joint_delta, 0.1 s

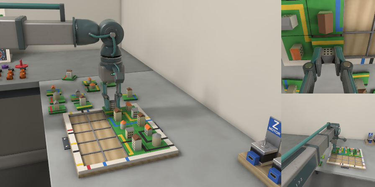R joints 8 89 108 108 0 -89 81, 721 -92 48, 0 0 -100, -100 -1 0, 20. Torso joints 594. Base. Camera 522 -851 404, 34 86 -38, 93 -35 2

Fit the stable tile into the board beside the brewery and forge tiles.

R500493500500500507500480 B500500500
